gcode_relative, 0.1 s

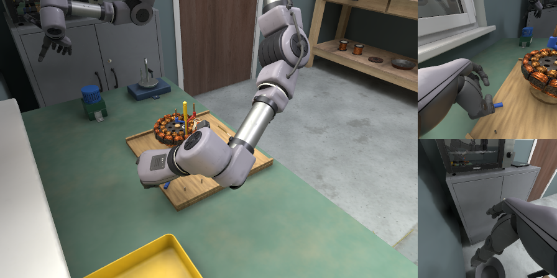R 499 -438 142, 44 -37 -82, -64 -77 0, 96, tips 15 -12 123, 26 105 124, 5 106 125, -16 106 122, -40 102 103. L 412 354 59, -20 -42 -89, -78 61 -11, 10, tips 16 -29 108, 22 -64 110, 5 -44 74, -11 -40 66, -27 -37 60. Base. Camera 614 874 556, -45 -67 -58, -83 56 0

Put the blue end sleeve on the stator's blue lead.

T2 G91 G1 X-2.2 Y1.6 Z-7.6 A1.3 B2.0 C-0.1 S9.3
